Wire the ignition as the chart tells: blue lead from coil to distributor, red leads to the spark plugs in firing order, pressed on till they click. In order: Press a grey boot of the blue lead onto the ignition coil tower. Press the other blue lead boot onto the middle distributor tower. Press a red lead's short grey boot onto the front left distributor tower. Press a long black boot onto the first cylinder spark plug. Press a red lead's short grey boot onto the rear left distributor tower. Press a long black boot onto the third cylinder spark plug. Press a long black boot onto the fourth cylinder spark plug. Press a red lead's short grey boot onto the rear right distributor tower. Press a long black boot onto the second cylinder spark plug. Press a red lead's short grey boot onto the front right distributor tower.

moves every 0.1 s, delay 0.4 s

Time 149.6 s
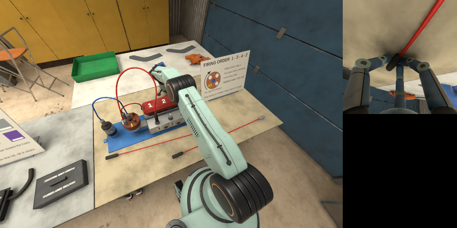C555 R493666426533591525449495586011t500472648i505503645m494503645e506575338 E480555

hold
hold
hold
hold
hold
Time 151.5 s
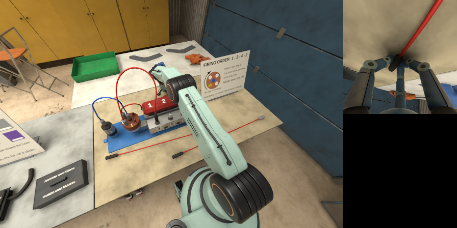C555 R493665426533591525449495586011t500478650i506507644m494507644e506575337 E480555

hold
R500490500500500501500
R500477499499500502500
R503465496499502504500
R507462492498504507500
R511460488497506512500
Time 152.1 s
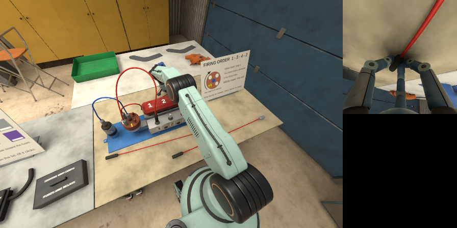C555 R493665426533591525449495586010t500478650i505507644m494507644e506574337 E480555

R513463485496507515500
R514465482495507517500
R513466481495507517500
R514466480496508517500
R515468479496508517500
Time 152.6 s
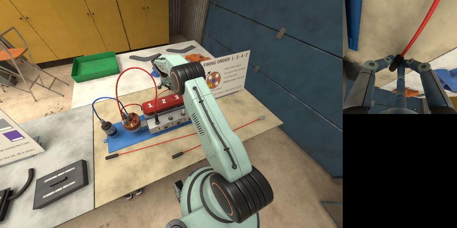C555 R496646422521596520456491589011t500478650i505507644m494507644e514552333 E480555

R515469479496508517500
R515470478497508516500
R515472477497507516500
R515474476496507517500
R515477475496508517500
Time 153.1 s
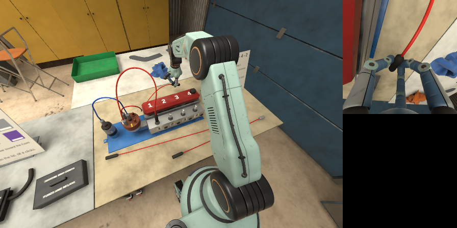C555 R504626409489599513476485596011t500478650i505507644m494507644e528532322 E480555

R516479474497508517500
R516484473497508517500
R516488472497508517500
R516492471497508517500
R516496470497508516500
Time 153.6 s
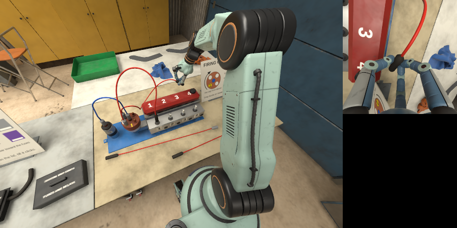C555 R511613397465593512494485599011t500478650i505507644m494507645e539518309 E480555

R516500470497508516500
R516503470498508516500
R515506470498508516500
R515508469498508516500
R515511468498508516500
